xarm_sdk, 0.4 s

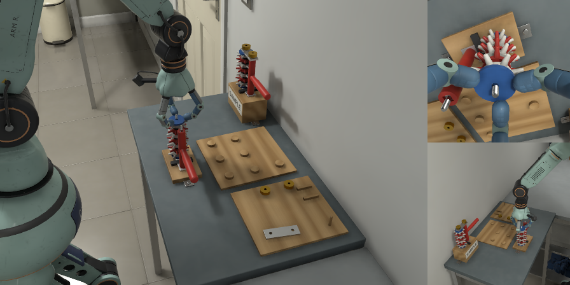R 349 71 132, 1 -1 -100, 76 65 0, 33, tips 0 -28 133, 19 13 132, -18 13 133. Base. Camera 172 -846 771, 23 76 -61, 96 -29 0
arm.set_servo_cartesian([349.3, 71.2, 132.0, -179.9, 0.7, 130.8])
arm.set_gripper_position(198)
arm.move_thumb(0.0, -28.5, 132.6)
arm.move_index(18.8, 13.1, 132.2)
arm.move_middle(-18.2, 12.8, 132.5)
base.move(0.0, 0.0, 0.0)

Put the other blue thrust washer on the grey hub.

arm.set_servo_cartesian([349.4, 71.2, 130.8, -180.0, 0.8, 130.8])
arm.set_gripper_position(269)
arm.move_thumb(0.0, -33.2, 132.5)
arm.move_index(24.6, 16.0, 132.2)
arm.move_middle(-24.7, 16.2, 132.4)
base.move(-0.1, 0.1, 0.0)
